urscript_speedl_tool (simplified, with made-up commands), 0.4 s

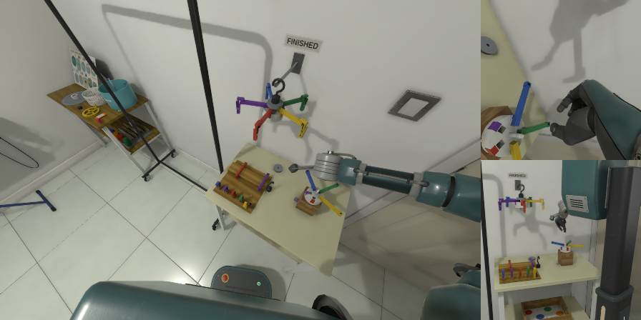R 347 559 349, 43 90 -9, 26 -3 97, 11, tips 15 28 124, 15 66 126, 7 44 74, -10 40 66, -21 39 60. Base. Camera 788, 0 80 60, 100 0 0

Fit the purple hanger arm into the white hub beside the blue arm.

speedl(in_tool([0.048, 0.033, -0.042, -0.23, 0.33, -0.62]), a=5)
rq_move(224)
set_thumb([0.000, 0.000, 0.000])
set_index([0.000, 0.000, 0.000])
set_middle([0.000, 0.000, 0.000])
set_ring([0.000, 0.000, 0.000])
set_little([0.000, 0.000, 0.000])
set_base([0.000, 0.000, 0.000])
